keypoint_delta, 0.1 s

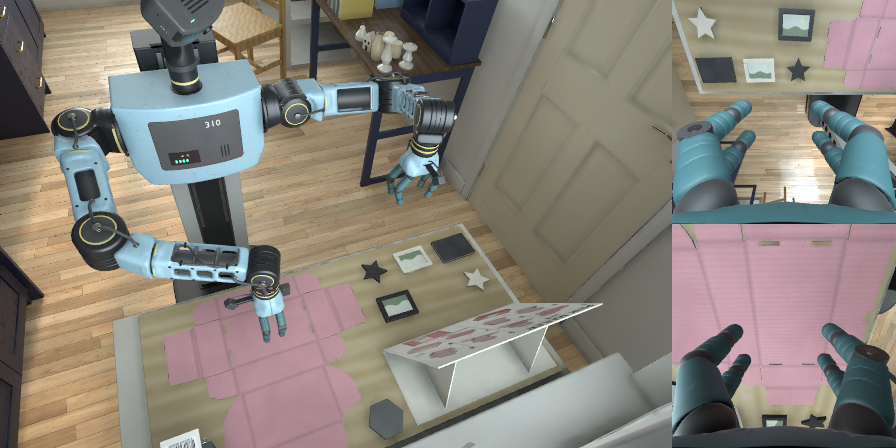R -89 934 467, 0 100 0, -36 0 93, 79, tips 19 -49 132, 19 46 133, -19 46 133, -19 -46 133. L 235 717 702, 0 100 0, -93 0 -36, 59, tips 19 35 131, 19 -40 131, -19 -40 131, -19 40 131. Base. Camera 1051, 6 77 63, 100 -8 0

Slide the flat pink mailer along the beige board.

R500500500504500490497500509t500495499i500508498m500508498r500492498 L500500500520500508481500493t500488500i500512500m500512500r500488500 B500500500
